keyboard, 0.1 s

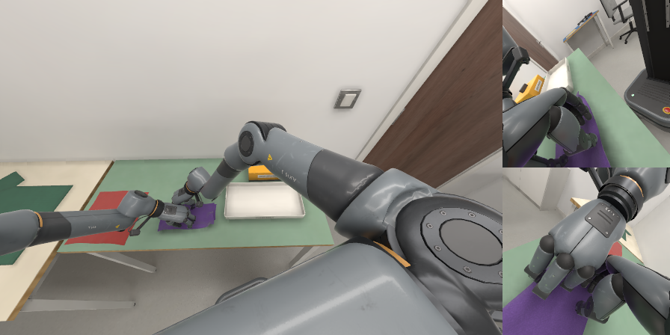R -293 708 339, 1 100 0, -99 1 -11, 25, tips 17 26 123, 25 68 125, 6 67 124, -13 40 67. L -286 707 261, 0 100 1, -100 0 -10, 25, tips 17 -26 123, 25 -68 124, 6 -68 124, -13 -41 66. Base. Camera 738, 0 78 63, 100 0 0

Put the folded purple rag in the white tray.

R> f4 x1 L> f4 x1
